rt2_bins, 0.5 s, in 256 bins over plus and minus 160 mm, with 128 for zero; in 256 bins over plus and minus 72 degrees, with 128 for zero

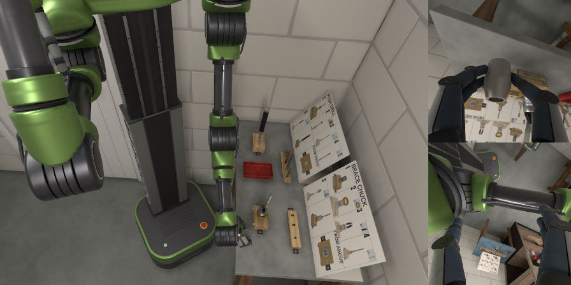R 213 -267 1704, 0 0 -100, 100 0 0, 126, tips 0 -75 146, 12 74 147, -12 74 147. L 494 139 872, 20 44 -88, -94 34 -4, 35, tips 0 25 144, 12 -27 146, -12 -28 146. Camera 796 -236 2034, -53 34 -78, 49 87 4

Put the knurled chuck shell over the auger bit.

0 128 128 128 128 128 128 0 128 128 128 128 128 128 128 128 128 119 124 141 125 126 195 214 128 128 128 128 128 128 128 128 128
